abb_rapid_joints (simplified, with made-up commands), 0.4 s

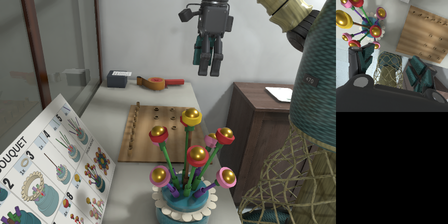R joints 131 26 65 119 -60 -70 88, 562 24 1155, 1 1 -100, -14 -99 -1, 90. Torso joints 677. Base. Camera 778 610 1324, -18 -87 -45, -98 17 6
MoveAbsJ [130.7,26.4,65.4,119.2,-59.6,-70.2,87.8], v10, fine, tool0;
g_MoveTo 90.4;
Set_torso [676.9];
Set_base [0.0,0.0,0.0];

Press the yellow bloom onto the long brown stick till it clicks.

MoveAbsJ [131.5,28.6,65.0,121.4,-59.6,-70.7,87.8], v60, fine, tool0;
